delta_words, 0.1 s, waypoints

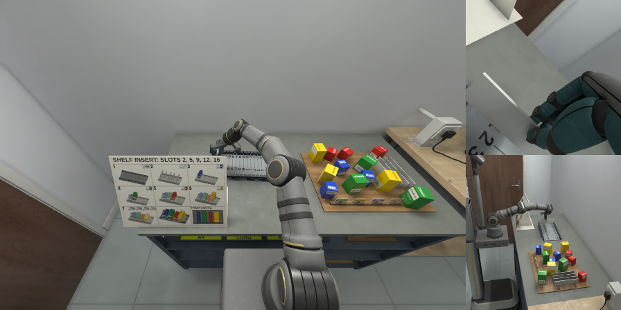R -83 600 571, -10 99 2, -99 -10 6, 0, tips 11 33 104, 19 43 105, 4 44 105. Base. Head 0 46. Camera 682, 0 72 70, 100 0 0

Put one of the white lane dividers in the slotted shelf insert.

R right 3 down 5 near 1 tipaway 2 cw 1 tipleft 5t502517493i499492497m501492496 B501500500 E496499
